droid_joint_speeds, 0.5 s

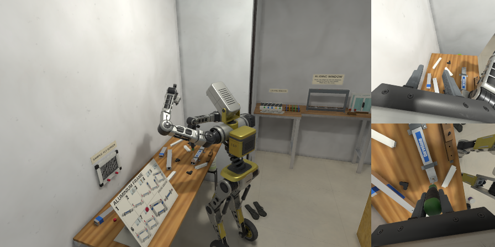R joints 84 -9 -81 87 -96 100 160, 333 130 189, 0 0 -100, -90 -43 0, 28. L joints 132 57 -85 98 -72 74 -15, 471 192 540, 65 -45 -62, -75 -54 -39, 48. Torso joints 421. Base. Camera -946 1119 1061, 74 -54 -39, -61 -79 -6

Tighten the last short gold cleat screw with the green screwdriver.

[0.02, 0.00, 0.01, 0.01, 0.01, 0.01, 0.08, 1.00, 0.00, 0.00, 0.00, 0.00, 0.00, 0.00, 0.00, 0.57, 0.000, 0.000, 0.000, 0.000]
